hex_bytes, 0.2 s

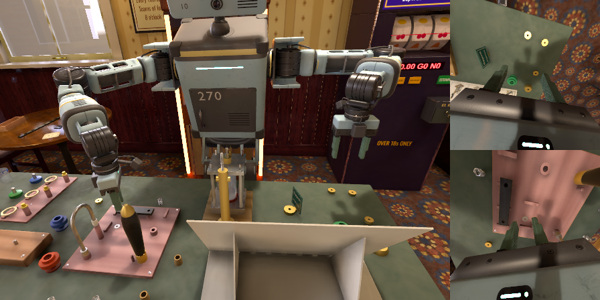R -349 477 577, 1 100 0, 30 0 -95, 29. L 366 384 657, 0 100 0, 99 0 -12, 70. Base. Camera 1346, -2 47 88, 100 5 0

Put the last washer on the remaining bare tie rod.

7137CF94A8028088BDBCD8008008008008008005E3800800800
